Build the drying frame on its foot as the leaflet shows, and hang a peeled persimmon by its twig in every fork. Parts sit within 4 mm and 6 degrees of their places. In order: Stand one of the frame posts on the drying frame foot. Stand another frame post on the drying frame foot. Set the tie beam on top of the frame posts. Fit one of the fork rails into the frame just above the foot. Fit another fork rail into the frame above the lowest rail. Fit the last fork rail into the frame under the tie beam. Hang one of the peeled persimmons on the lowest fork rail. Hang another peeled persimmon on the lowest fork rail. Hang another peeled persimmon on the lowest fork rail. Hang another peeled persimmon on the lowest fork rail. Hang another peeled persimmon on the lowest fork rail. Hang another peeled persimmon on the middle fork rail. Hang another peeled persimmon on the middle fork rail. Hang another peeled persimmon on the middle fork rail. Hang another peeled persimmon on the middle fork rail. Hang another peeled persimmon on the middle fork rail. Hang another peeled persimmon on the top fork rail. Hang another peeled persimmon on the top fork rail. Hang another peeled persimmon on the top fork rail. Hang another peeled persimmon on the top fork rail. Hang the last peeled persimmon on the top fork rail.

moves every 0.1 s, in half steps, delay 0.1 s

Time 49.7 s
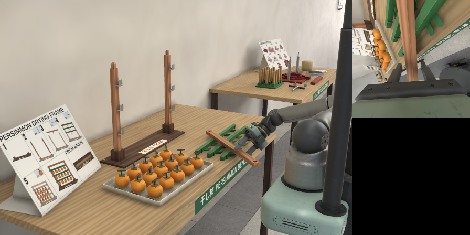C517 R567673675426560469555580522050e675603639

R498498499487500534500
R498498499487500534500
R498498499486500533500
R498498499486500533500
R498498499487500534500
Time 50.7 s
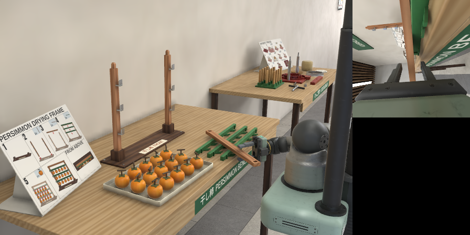C517 R567671675407502462502600501050e677643631

hold
hold
R500500500500500500460
R498500499500500500460
R500500500500500500468
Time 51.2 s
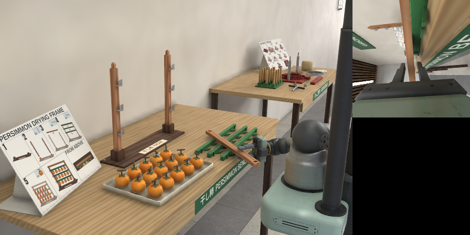C517 R567671675407500462500600500017e677644631

R500500500
hold
hold
R500484500
R500462500
R497436501501502498500
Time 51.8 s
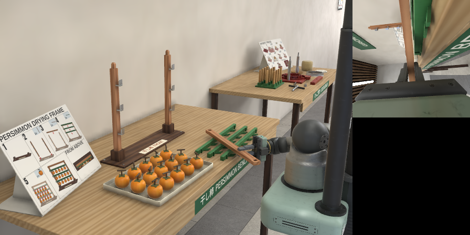C517 R567669675408500462500600500015e677644631

R491416501500502496500
R476418502496504488500
R457430505495508479500
R446444508493510472500
R440450507493512467500
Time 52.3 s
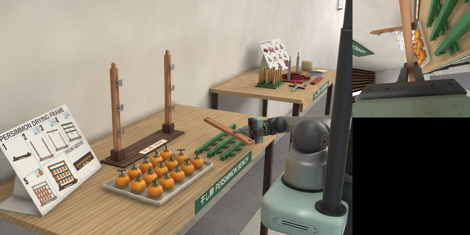C517 R560649676407511466513599496015e679625634

R435450508495514468500
R433448507495514468500
R431446508497518469500
R426442511500520470500e434372510
R423438512503522474500e425374502
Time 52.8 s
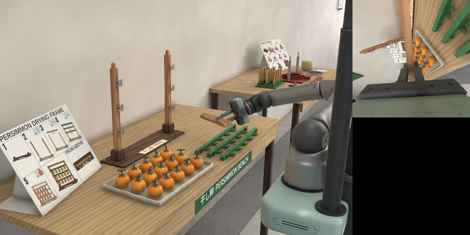C517 R541635678410539479542590486015e668591642

R420434513505526476500e414370489
R420434513508526479500
R420434513510526485500
R420430515512526492500
R418428514514526497500
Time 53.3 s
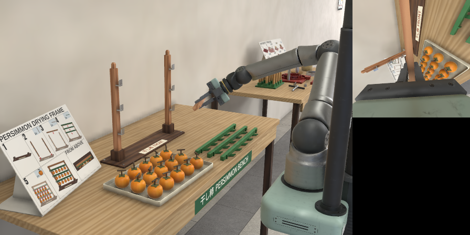C517 R519616682417556502555581479015e644557638

R418428514516526502500
R418426514517524506500
R418424514517520513500
R416424514519518518500
R419424512519518522500
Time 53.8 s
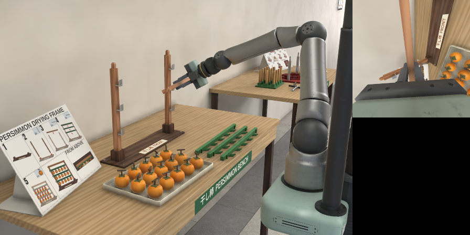C517 R495596686418549528545587480015e620539628

R419424512519516524500
R420426513517512528500
R421426511517510530500
R425428513516510532500
R425432513516510532500
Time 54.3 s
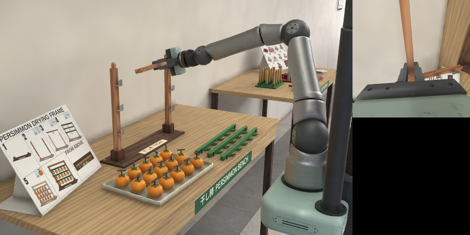C517 R473574689413522545520598491015e605538627

R427448518514508526500
R428464520511504521500
R435488527506502513500
R444506530502502505500
R459512525
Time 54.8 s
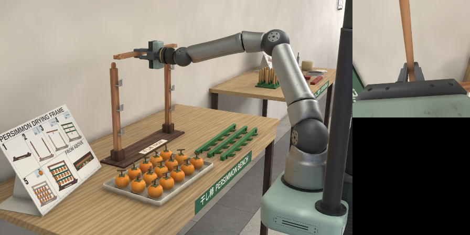C517 R454564694414500550500600499015e590547635

R474510518
R490506509
R497504501
hold
hold
hold
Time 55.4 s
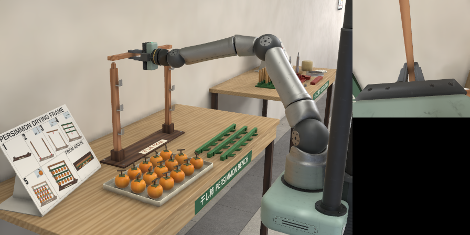C517 R449566697414500551500600500015e584551638

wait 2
R500504500502498501500
R503506499
R502508501
R499510497
R498512499
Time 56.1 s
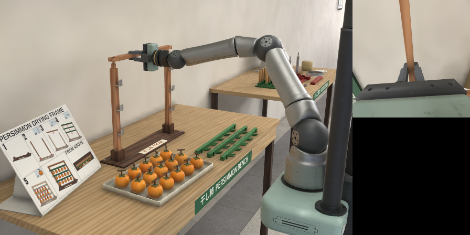C517 R449567697413499550499600500015e584553639

R500510500
R500510500
R500510500
R500510500
R500510500
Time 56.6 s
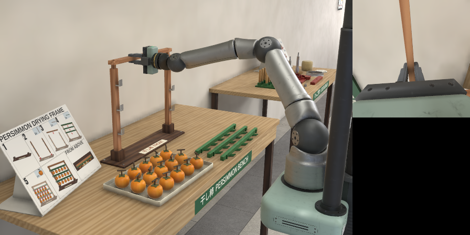C517 R449570697413499550499600500015e584554641

R500510500
R500510500
R500510500
R500510500
R502508501
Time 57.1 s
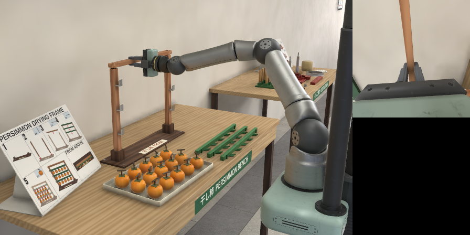C517 R449573697413499550499600500015e585556642

hold
R500502500
hold
hold
R500502500500500500521
hold
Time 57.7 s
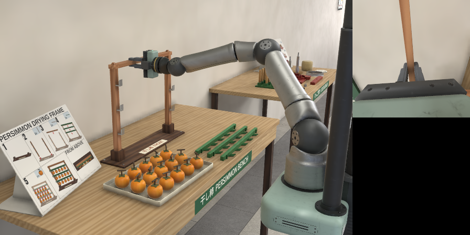C517 R449574697413499550499600500015e585556642

hold
hold
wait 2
R517500489
R536502479
R562504472501500496500
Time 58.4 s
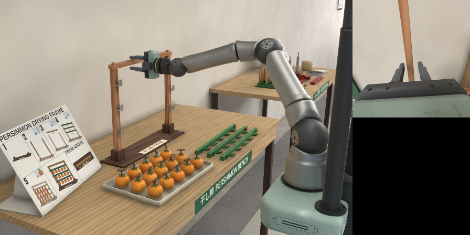C517 R451574695413499550499600500036e586555642

R577514471503498491506
R581530483507494481500
R577548501508492473500
R575556511510492467500
R574558513511492466500
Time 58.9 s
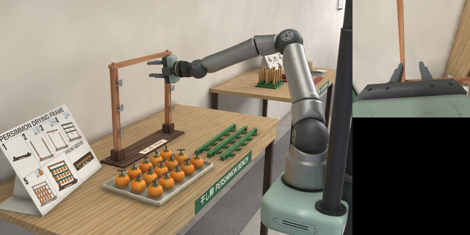C517 R472582691412511547516599506042e603547638

R575558515511492464500
R575560517509492463500
R577558516511490466500
R577558516512490468500
R579560517512488468500
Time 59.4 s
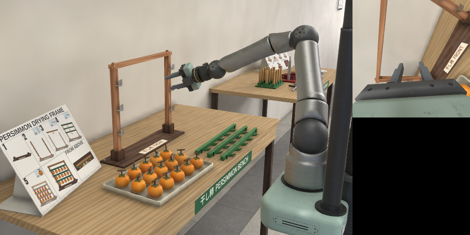C517 R493598695416535542546587519042e616543633

R580560515514488469500
R584562516513488471500
R584562516514486473500
R585562519516484474500
R587562519515482476500
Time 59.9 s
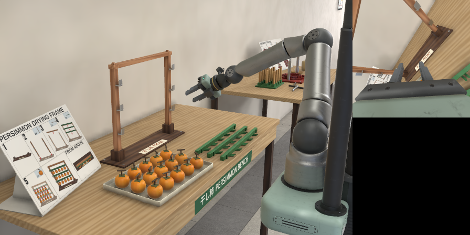C517 R516616700423552538564567537042e629546634

R585562517515482476500
R589564518517482478500
R588562516517480478500
R589564518517480478500
R589564518517480478500
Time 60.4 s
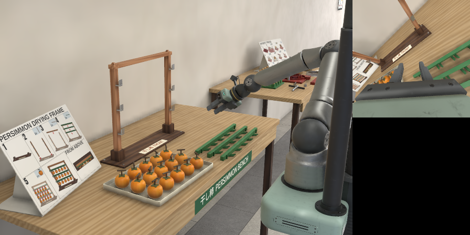C517 R541633705429562534568545558042e647557636

R591564519517480478500e566560501
R591562519516480480500e563560498
R589564518516480480500e555556495
R589564518517480478500e550552491
R589564518517480478500
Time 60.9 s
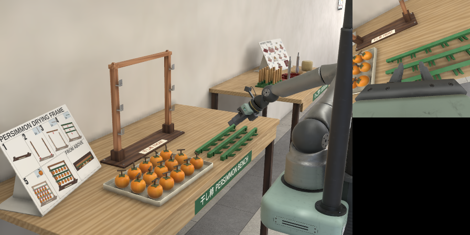C517 R566651709436570531561521577042e664573636

R587560518517482478500
R581556517514482480500
R559542513509486486500
R538528508507492492500
R518512504
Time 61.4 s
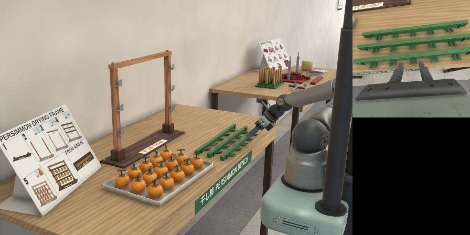C517 R586665714443576531549502587042e675585633

R506502502501500498500
R500500500
hold
R497502501
R486516508
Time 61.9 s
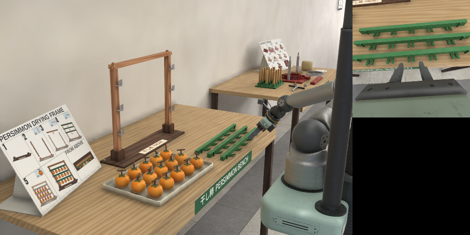C517 R587666714444577531549500587042e675586633

R474534514
R467542515
R471540515
R479528511
R486516508e489508513
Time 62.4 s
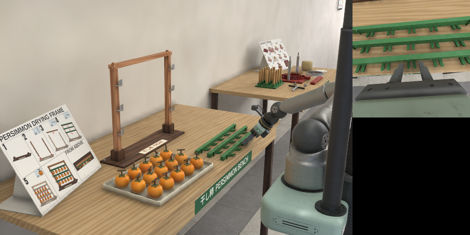C517 R580676718444577531549500587042e669590641

R495508502e496504505
Re500500500
hold
R500500500500502500460
R500500500500502500460
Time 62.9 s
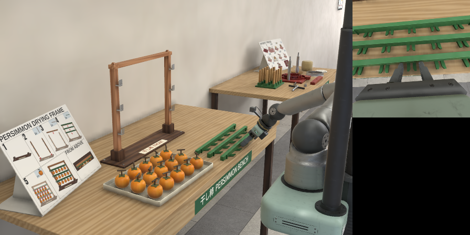C517 R580677718444577531549500587042e668591641

R500498500500500500470
hold
hold
hold
R500476500
R496450500
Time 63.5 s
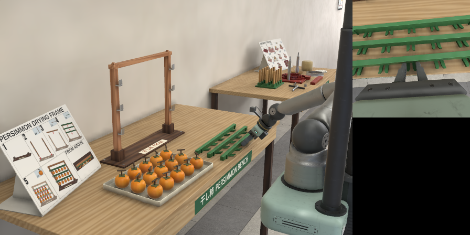C517 R580677718444577532549500587025e668590641

R474438497e487462495
R445440492e468454505
R421452490e447448517
R404462488e429448525
R396468487e418450525
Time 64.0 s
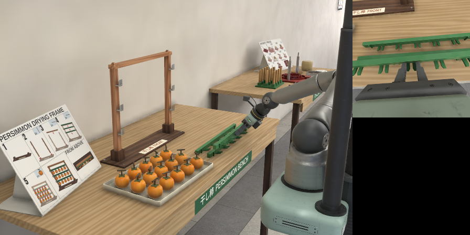C517 R569662717444577532549500587025e661579642

R397468485e415452522
R399468486e415456517
R398468488e412460514
R396470487e413466510
R399468486e414472508
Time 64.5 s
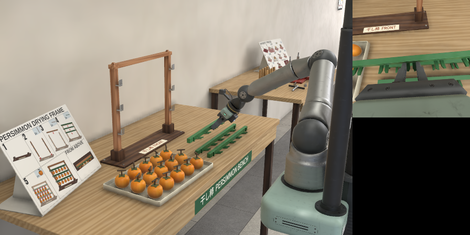C517 R540653713444577531549500587025e637566648

R399468486500502500500e415476505
R398468488e416484503
R398470488e418490502
R399468486e421494500
R397468485502500501500e422498499
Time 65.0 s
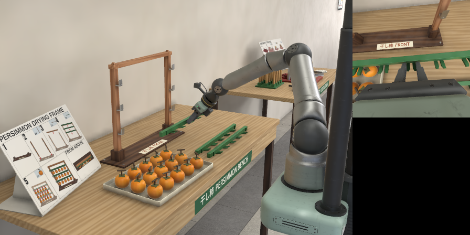C517 R511645710445577532550500587025e614561649

R398468488e422504499
R402470487e426508498
R411472488e430512499
R433478492e448510498
R457486495e467508498
